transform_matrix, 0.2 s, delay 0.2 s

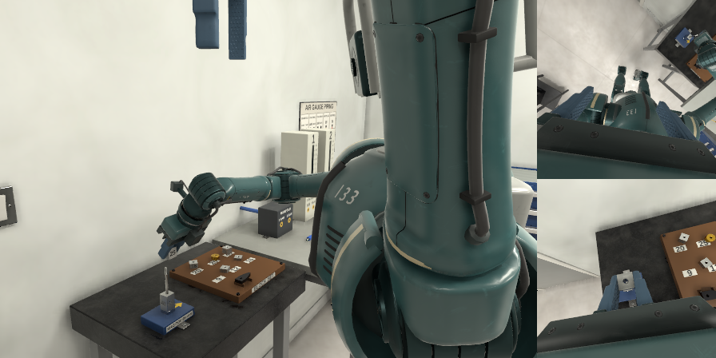R 504 -245 1026, 55 -27 -79, -42 -91 1, 24. L 265 116 1442, 0 0 -100, 0 -100 0, 110. Base. Camera 153 531 1389, 14 -96 -22, -99 -15 1
right matrix: 0.719 -0.422 0.553 0.504 -0.327 -0.907 -0.266 -0.245 0.613 0.010 -0.790 1.026; gripper: 0.024
left matrix: 1.000 0.001 0.002 0.265 0.001 -1.000 -0.002 0.116 0.002 0.002 -1.000 1.442; gripper: 0.110
base: 0.000 0.000 0.000

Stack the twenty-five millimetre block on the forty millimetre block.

right matrix: 0.720 -0.415 0.556 0.509 -0.323 -0.910 -0.260 -0.234 0.614 0.007 -0.790 1.014; gripper: 0.000
left matrix: 1.000 0.001 0.001 0.264 0.001 -1.000 -0.002 0.116 0.001 0.002 -1.000 1.442
